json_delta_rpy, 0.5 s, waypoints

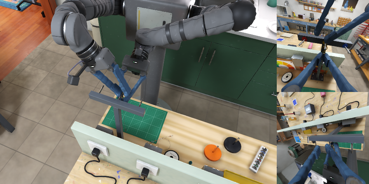R 636 24 416, -1 53 -85, -10 -85 -52, 18. L 614 15 338, 92 -7 -39, -8 -100 0, 2. Camera 1018 183 957, -58 -16 -80, -29 96 2

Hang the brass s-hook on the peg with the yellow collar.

{"left": {"position": {"x": 10.1, "y": -1.0, "z": -4.8}, "rotation": {"roll": -0.1, "pitch": -0.1, "yaw": -0.1}, "grip": 0.00}}
